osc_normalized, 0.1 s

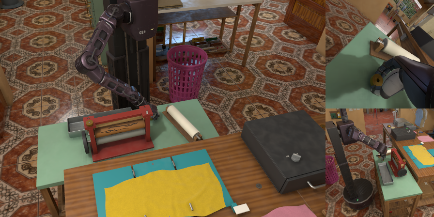R 393 -156 16, 0 0 -100, 55 83 0, 23, tips 13 20 104, 20 56 105, 5 56 105, -9 36 47, -19 36 43. Base. Camera 1332 -777 1080, -60 45 -66, 58 81 2

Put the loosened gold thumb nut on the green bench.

[0.001, 0.005, -0.002, 0.000, 0.000, 0.000, 0.75, -0.006, -0.056, 0.012, 0.007, 0.038, 0.006, 0.000, 0.025, 0.006, 0.000, 0.000, 0.000, 0.000, 0.000, 0.000, 0.000, 0.000, 0.000]
